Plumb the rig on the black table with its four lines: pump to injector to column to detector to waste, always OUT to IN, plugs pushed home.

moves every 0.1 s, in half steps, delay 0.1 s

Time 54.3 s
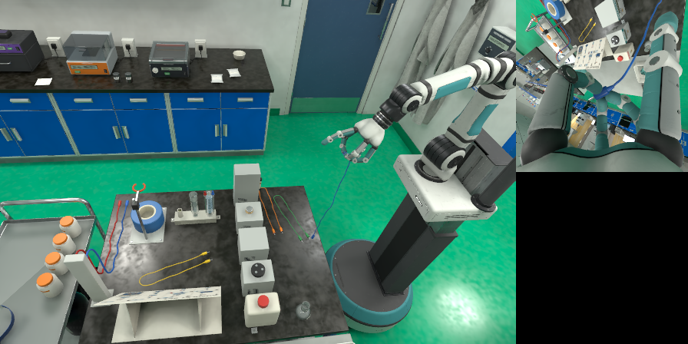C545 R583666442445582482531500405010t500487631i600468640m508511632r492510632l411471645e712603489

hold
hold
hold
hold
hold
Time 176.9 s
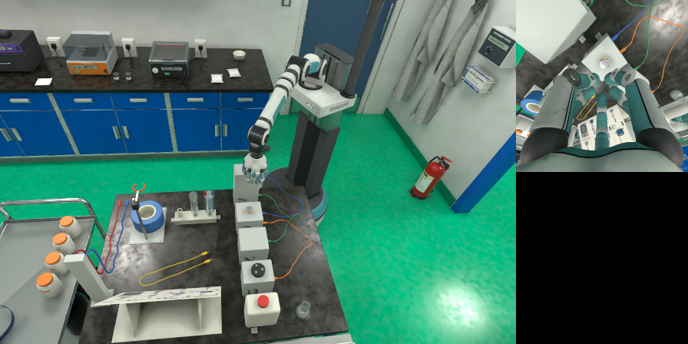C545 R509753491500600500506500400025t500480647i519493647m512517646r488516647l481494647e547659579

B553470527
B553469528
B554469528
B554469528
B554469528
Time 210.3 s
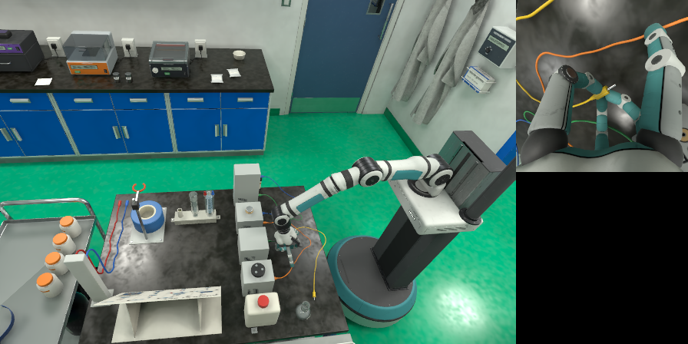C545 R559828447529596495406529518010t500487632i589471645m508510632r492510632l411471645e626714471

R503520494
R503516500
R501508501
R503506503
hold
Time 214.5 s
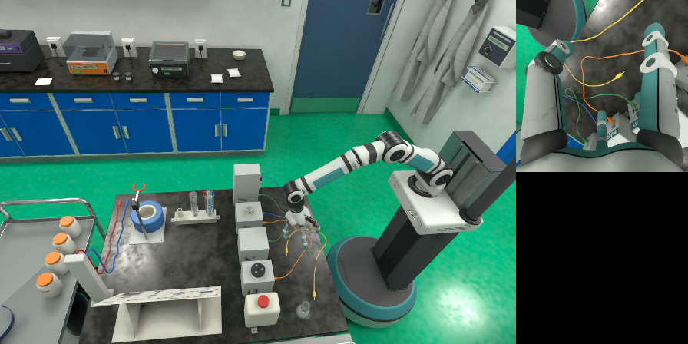C545 R567784447529596495406529516149t500418649i586472647m549567649r451567649l411471645e637678473

Rm502503499
Rl501500500
R503498500t500506500i498500500m499499500r501499500l503501500
R504496487t500512500i495501500m497496500r503496500l506502500
R506494470500502503500t500512500i492502500m495493500r505493500l508502500
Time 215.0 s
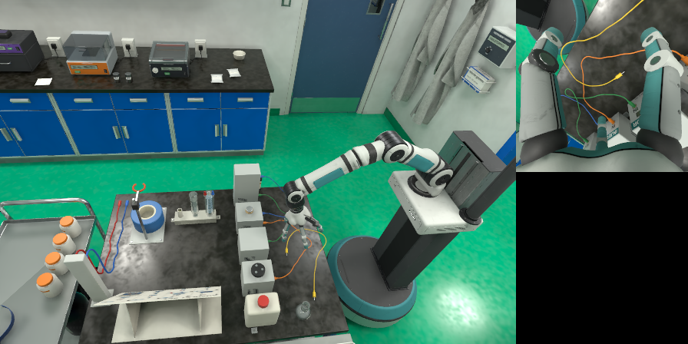C545 R567784447529596495406529516158t500414647i584473647m552571647r448572647l416473647e637678473

R510494452500502506500t500509499i491503499m494492499r506492499l509503499
R512494437502502507500t500506499i490503499m494492499r506492499l510503499
R512492426502502507500t500505500i490503499m494492499r506492499l510503499
R510492419500502508500t500504500i490503500m494492500r506492500l510503500
R510494416500502508500t500504500i490504500m494492500r506492500l510503500
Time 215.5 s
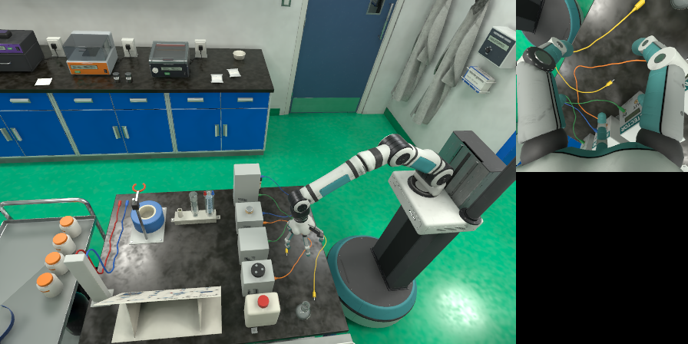C545 R569783430524597496405524518130t500427646i569477646m543559647r457559647l431477646e640678465

R510494416500502508500t500505500i489504500m493491500r507491500l511504500
R508494415500502508500t500506500i489504500m493491500r507491500l511504500
R506496415502502510500t500507500i489504500m493490500r507490500l512504500
R504496416502502510500t500508500i489504500m493490500r507490500l512504500
R504498416500502511500t500508500i488504500m493490500r507490500l512504500
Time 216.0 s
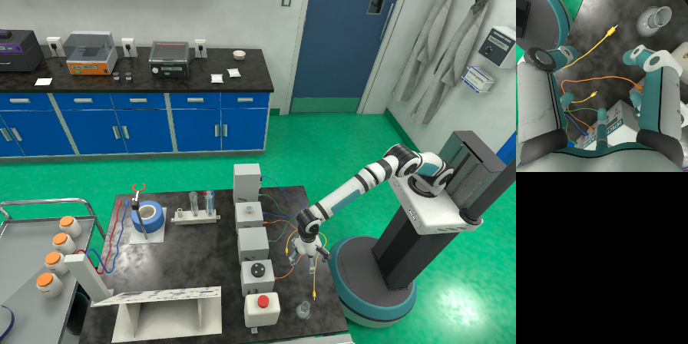C545 R570782407515599498403516520103t500436646i554483646m534546647r467546647l446483646e643682453

R501500416500504511500t500509500i495501500m497495500r503495500l505501500
R501502416500504511500t500509500i495501500m497496500r503496500l505501500
R500506415502502513500t500510500i497501500m498497500r502497500l503501500
R500510418500502514500t500503500i499500500m499499500r501499500l501501500
R501514435502504513500t500509499i486505497m491488497r509488497l514505497
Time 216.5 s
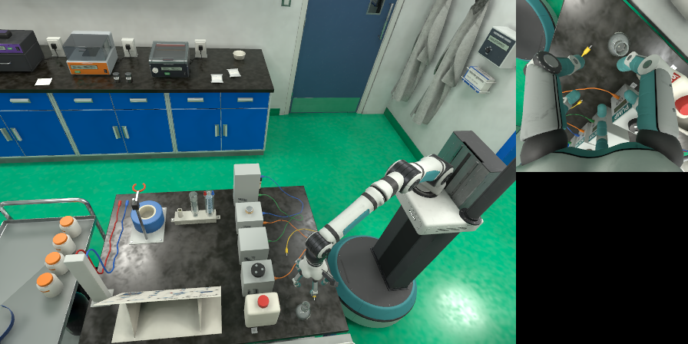C545 R569784383505600499403505523081t500450646i545485646m528538647r472538647l456485646e645693442

R500516453500502508500t500501500i499500500m499499500r501499500l501500500
R500516473t500504500
R501514487499500501500i505498501
R500506497
hold
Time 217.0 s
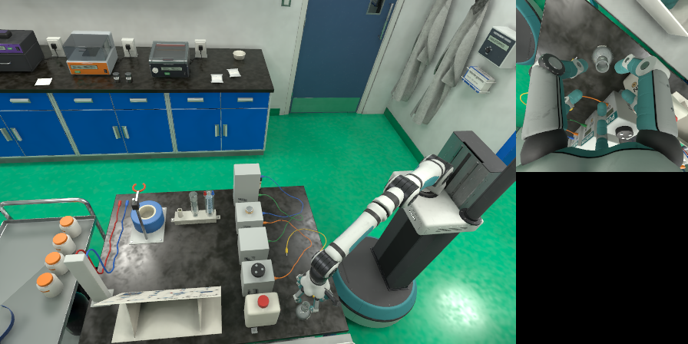C545 R568788374500600500403500525074t500454646i543486646m527536647r474536647l458486646e645702437

hold
R503500503r500499500
R503514503t500503500i497501500m498497500r502497500l503501500
R504530501t500507500i494502500m495494500r504494500l507502500
R503546500t500510500i490503500m494492500r506492500l510503500
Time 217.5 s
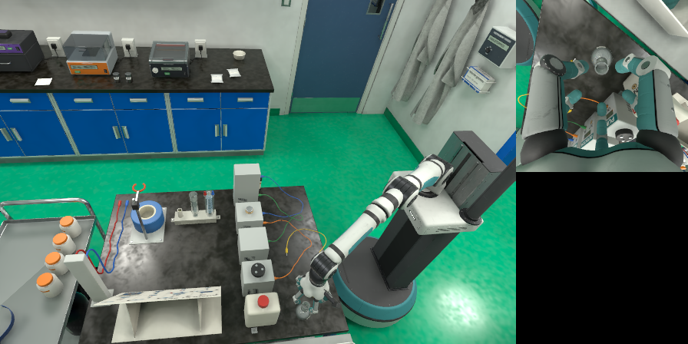C545 R568792374500600500403500524069t500457646i541486646m525534647r475534647l459486646e645704437

R503556500t500511500i489504500m493491500r507491500l511504500
R503560503t500505500i495502500m499499500r501499500l504502500
R503556503t500503499i495502498m496495498r504495498l505502498
R503544503t500501500i499500500m499499500r501499500l501500500
R503534503t500504500i497501500m497496500r503496500l504501500
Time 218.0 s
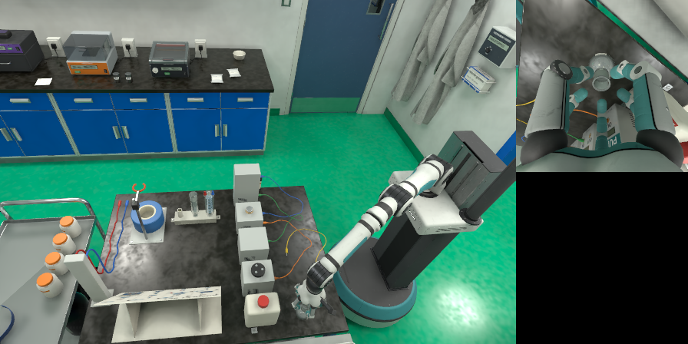C545 R569807373500600500403500524050t500467646i531490645m519527646r481527646l469490645e643713436

R503522503t500503501i498501501l502501501
R500512503t500499500i500500501m500499500r501499500l500501500
R500504503t500503499i495502498m496495498r504495498l505502498
Rt500501500i499500500m500499500r500499500l501500500
R503496503i497501499m499498499r501498499l502500499
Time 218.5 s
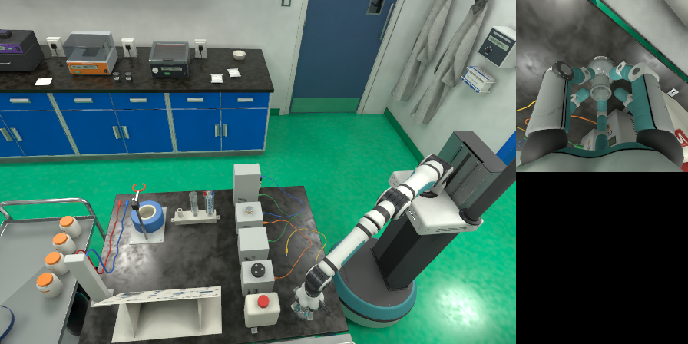C545 R568811373500600500403500524041t500470646i528491645m517523646r484523646l473491645e643717436

Rt500504498i494502498m497496498r503496498l505501498
Rt500501500i500500501m500500501r500500501l500500501
Rt500504500i498501501m498498501r502498501l502501501
R504498504t500505502i497501502m497497502r503496502l504501502
Rt500509501i492502501m495493501r505493501l508503501
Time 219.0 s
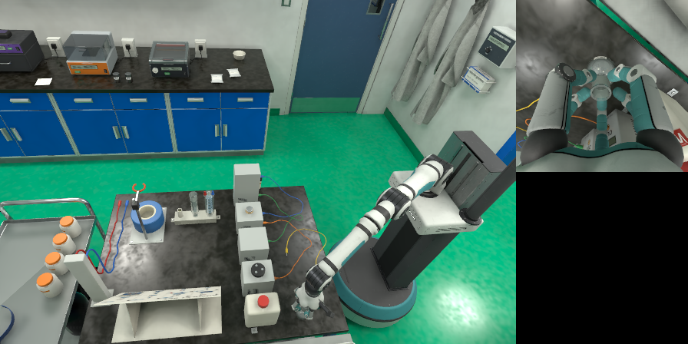C545 R569811373500600500403500524035t500474646i526492646m515521646r485521647l475492646e643716436

R503496503t500504500i496501500m497496500r503496500l504501500
Rt500503500i495502500m497496500r503496500l505502500
Rt500503499i497501499m498497498r503496498l503501499
Rt500507497i492503496m495493496r506492496l507502497
Rt500510495i488504493m492489493r508489493l511504494
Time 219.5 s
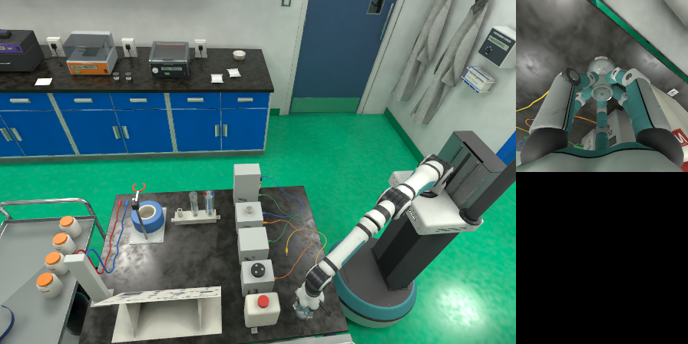C545 R569811373500600500403500524027t500478647i521493647m513517647r487517648l480493647e643716436

Rt500511494i488504493m492489493r508489492l512504493
Rt500510495
hold
Rt500509496l510503495
hold
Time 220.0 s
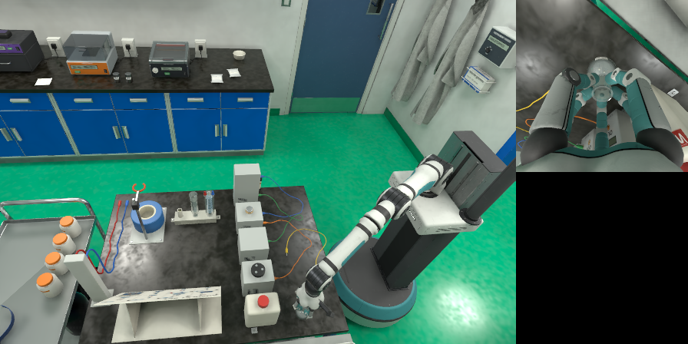C545 R569811373500600500403500524025t500479647i520494646m512517647r488516646l481494646e643716436

hold
hold
R503496503
R503494503
R503490503
R507490504
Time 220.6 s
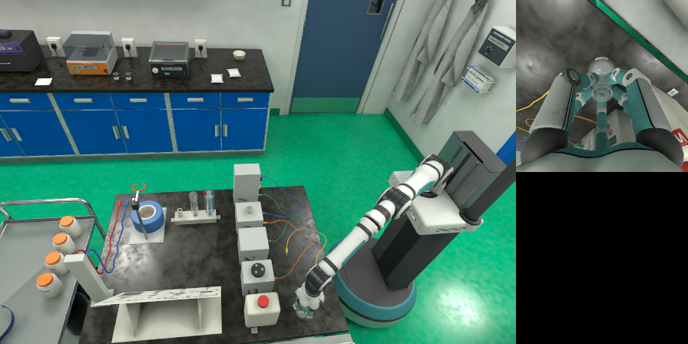C545 R569811373500600500403500524025t500479647i520494646m512517647r488516646l481494646e643715436

R514490505i488502495r509490494
R524492506
R534492507
R539496509
R536498509
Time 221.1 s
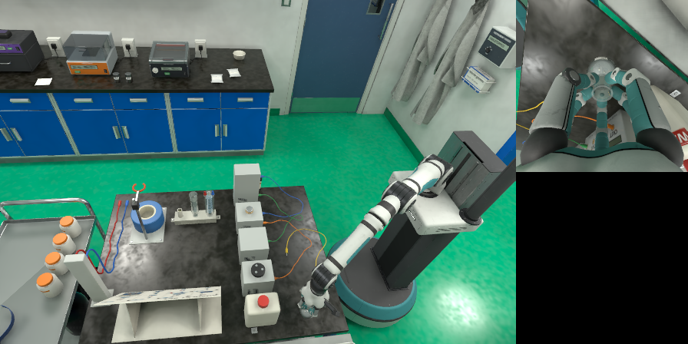C545 R575809374500600500403500524025t500479647i520493647m513517647r488516647l481494646e646704436

R527500506
R517502505
R510504504
R503502503
R501500501
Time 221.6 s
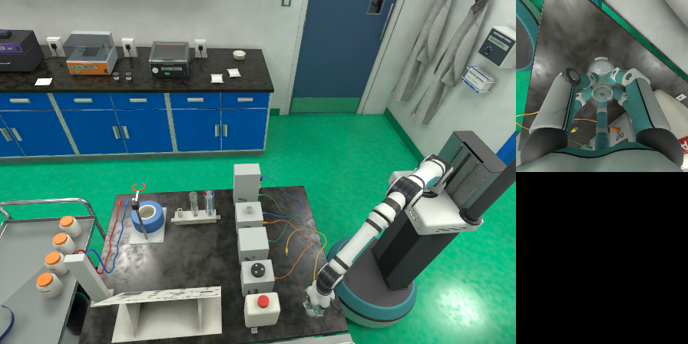C545 R579811375500600500403500524025t500479647i520493647m513517647r488516647l481494646e647700435

R501500501
hold
hold
R502496504
hold
Rt500508496i491502495m493493495r506493495l507502496
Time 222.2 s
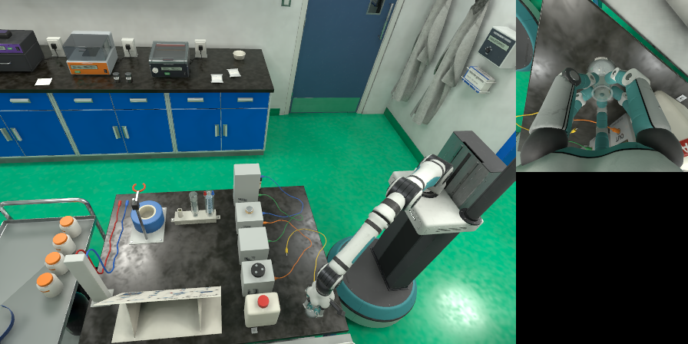C545 R579811375500600500403500524025t500479647i520493647m513517647r488516647l481494646e647701435

Rt500503499i497501499m498497499r502498499l502501499
Rt500499500i501500500m501500500r500501500l499500500
Rm501500500
Rt500499500m500500499r500500499
R501498501t500499500i501499500m500501500r499500500l499500500
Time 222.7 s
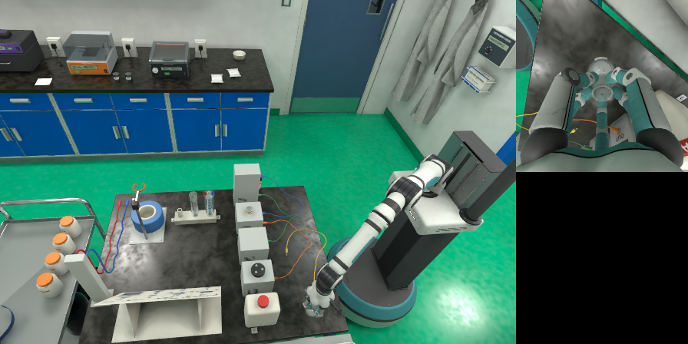C545 R579811375500600500403500524029t500477647i522493647m514518647r487518647l479493646e647701435

Rt500497500i503499500m501502500r498502500l497499500
Rt500493500i506498500m504506500r495506500l493497500
Rt500493500i507498500m505507500r495507500l492497500
Rt500495499l494498500
Rm502503500r498503500
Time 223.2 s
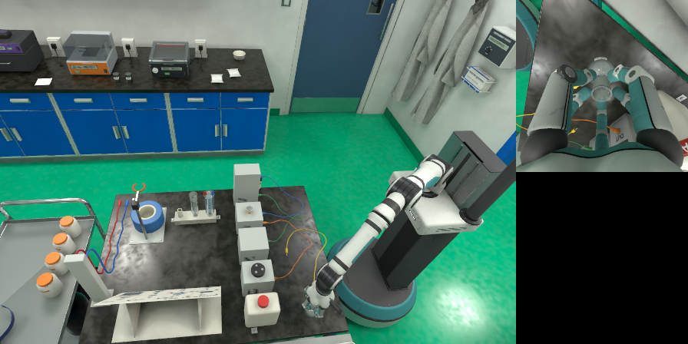C545 R579811375500600500403500524042t500470647i528491647m517523647r483523647l473491646e647701435

hold
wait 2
R503496503
R503490503
R501484501
R501474501
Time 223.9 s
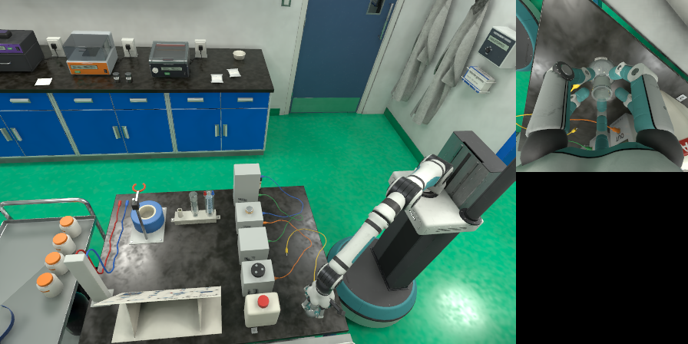C545 R579810375500600500403500524046t500469646i530490647m518525647r482525647l471490646e647700436

R503464503
R503450503
R499442504500502503500
R479438511500504508500
R460440520501506517500
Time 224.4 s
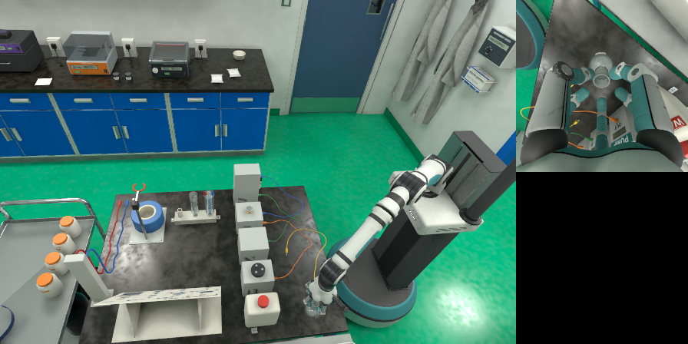C545 R578799375498600500403498525046t500469646i530490647m518525647r482525647l471490646e649692437

R436444539502510524500
R423448556505514530500
R412452571505518535500
R406450577507518539500
R404448583506516541500
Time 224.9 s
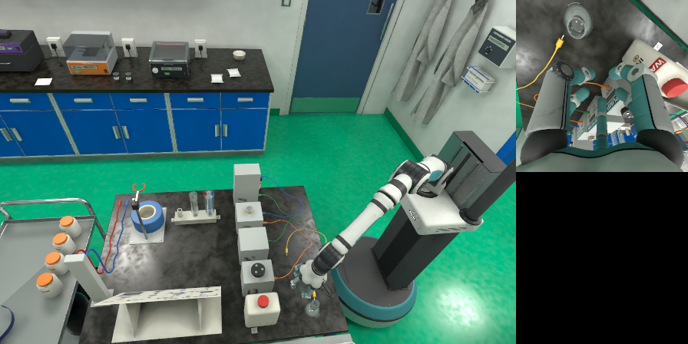C545 R558785389473596505411473536046t500469646i530490647m518525647r482525647l471490646e648683444

R405448584503514541500
R408446587501510542500
R410444585500506544500
R411442587496502545500
R415446588490498543500
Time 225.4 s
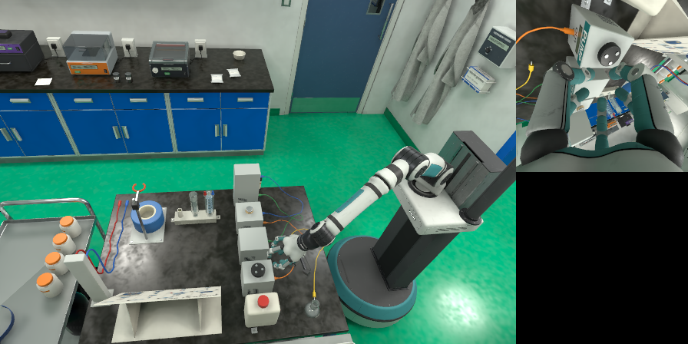C545 R531771411440579511431442544046t500469646i530490647m518525647r482525647l471490646e647675454

R436466586483490530500
R456488585477482519500
R472500577475480512500
R489504553480486506500
R501504528487492502500
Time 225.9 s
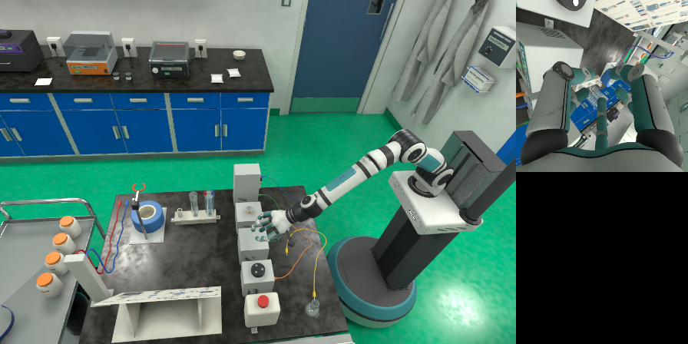C545 R517765432425565490439436548046t500469646i530490647m518525647r482525647l471490646e645669469

R506506517490496499500
R506506517491496497500
R505504518493496499500
R505506518491496497500
R511512518491496495500
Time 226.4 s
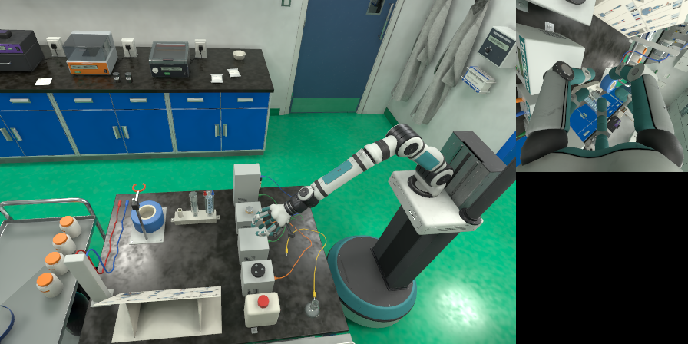C545 R518767436426565481436441550046t500469646i530490647m518525647r482525647l471490646e645668473

R513514518493496496500
R509508517492494500500
R505502518490496502500
R504502520490498502500
R506504517492496500500
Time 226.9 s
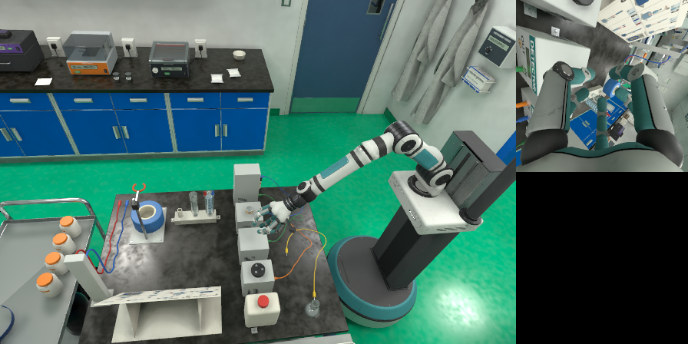C545 R519769440428564473433447552046t500469646i530490647m518525647r482525647l471490646e644668476

R506508517493496499500
R508508518491496497500
R509508517490496499500
R511508518489494498500
R529526530484486488500
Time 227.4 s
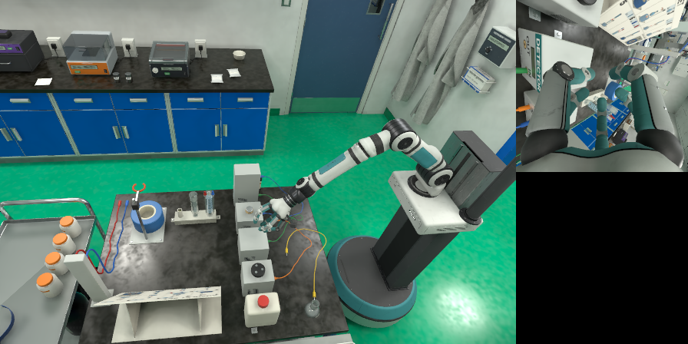C545 R521772444430563465431452553046t500469646i530490647m518525647r482525647l471490646e643668480

R555548546478478477500
R580566555476474470500
R594572555479476461500
R601572553484478455500
R605570554488480451500
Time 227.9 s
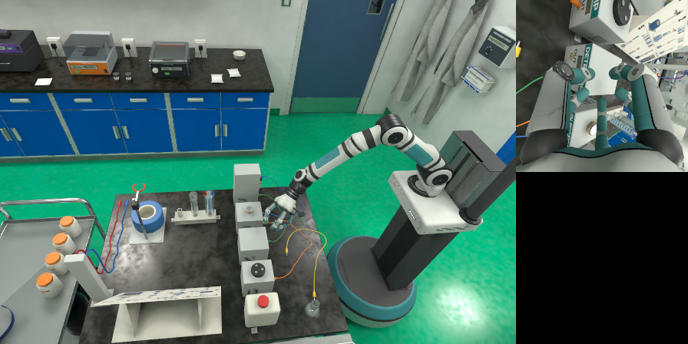C545 R539787455456569442413481545046t500469646i530490647m518525647r482525647l471490646e639672493

R601564553493482452500
R588552549497486459500
R566538540499490469500
R546524527499494477500
R529512516500496486500
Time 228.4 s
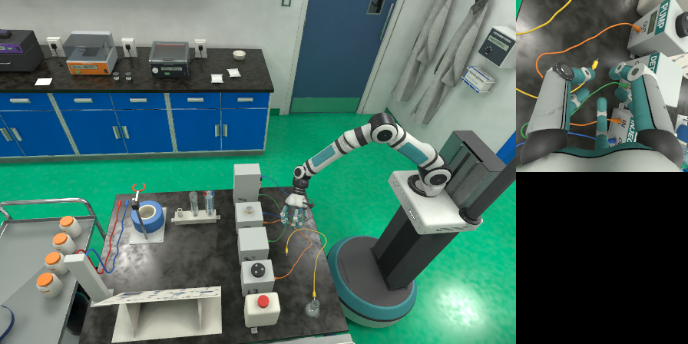C545 R563801467489575435407516534046t500469646i530490647m518525647r482525647l471490646e636677501

hold
hold
R501500501
hold
hold
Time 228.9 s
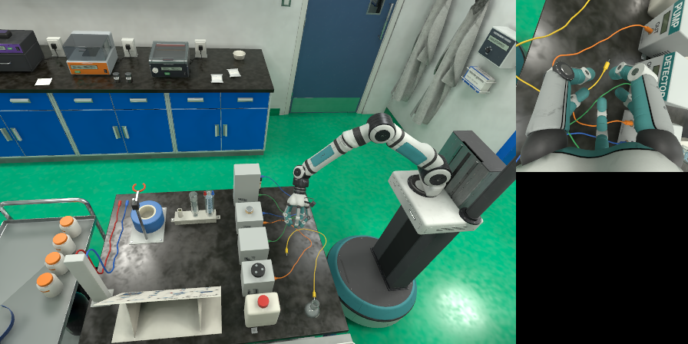C545 R565802468493575435408520533046t500469646i530490647m518525647r482525647l471490646e636678501

R494514495t500501500i497501499m499499500r501499500l501500500
R487532488t500504500i494502499m497496500r503496500l504501500
R478550480t500508501r505493500l507502501
R475558477t500509500i495502500m497496500r503496500l506502500
R481558474t500505500i496501500m496495500r503496500l505502500
